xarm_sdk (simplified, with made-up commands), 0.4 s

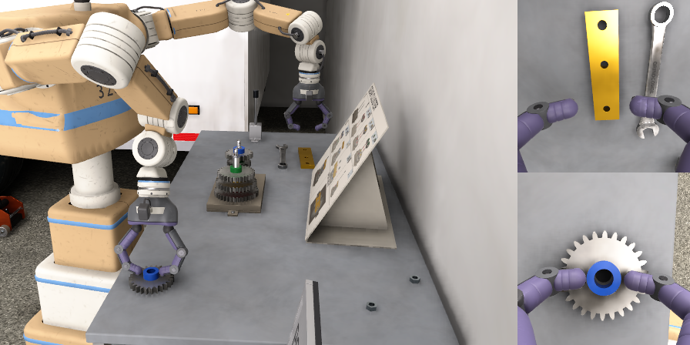R 320 -359 15, 7 -37 -93, -99 -17 0, 32, tips 0 -23 130, 0 25 130. L 494 386 92, 1 0 -100, -98 -21 0, 43, tips 0 30 130, 0 -30 130. Base. Camera 717 -1165 562, -22 91 -36, 97 23 1
right.set_servo_cartesian([319.7, -358.8, 15.1, -179.9, -22.2, -80.2])
right.set_gripper_position(213)
right.move_thumb(0.0, -23.3, 130.2)
right.move_index(0.0, 24.8, 130.4)
left.set_servo_cartesian([494.0, 386.3, 91.6, -179.7, -0.1, -78.0])
left.set_gripper_position(289)
left.move_thumb(0.0, 29.9, 129.9)
left.move_index(0.0, -29.5, 130.3)
base.move(0.0, 0.0, 0.0)

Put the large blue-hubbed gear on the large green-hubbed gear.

right.set_servo_cartesian([319.5, -358.9, 10.3, -179.8, -22.2, -80.2])
right.set_gripper_position(189)
right.move_thumb(0.0, -26.8, 130.0)
right.move_index(0.0, 18.6, 131.0)
left.set_servo_cartesian([493.9, 386.3, 91.7, -179.7, -0.1, -78.0])
left.set_gripper_position(287)
left.move_thumb(0.0, 29.8, 129.9)
left.move_index(0.0, -29.9, 130.1)
